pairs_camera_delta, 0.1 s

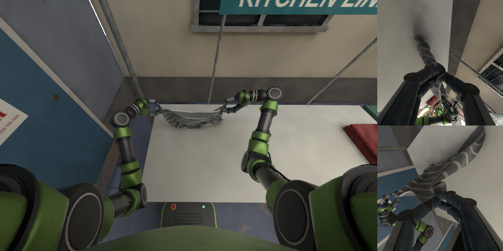R 216 -96 739, -65 40 65, 73 57 38, 0, tips 0 -8 144, 12 2 146, -12 1 145. L -171 -98 741, 57 -2 82, 14 -98 -12, 0, tips 0 4 145, 12 -2 147, -12 -4 149. Base. Head 0 55. Camera 1593, 0 -57 -82

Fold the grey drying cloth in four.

R: position x=+3 y=-24 z=-34 rotation rx=-1.6 ry=-2.7 rz=+2.6 thumb thumb_x=+0 thumb_y=+29 thumb_z=-18 index index_x=+0 index_y=-24 index_z=-15 middle middle_x=+0 middle_y=-23 middle_z=-14 | L: position x=-2 y=-23 z=-34 rotation rx=+5.0 ry=+0.2 rz=-0.1 thumb thumb_x=+0 thumb_y=-16 thumb_z=-8 index index_x=+0 index_y=+11 index_z=-6 middle middle_x=+0 middle_y=+16 middle_z=-8 | base forward=+0 left=+0 turn_left=+0.0 | head pan=+0.0 tilt=-0.2
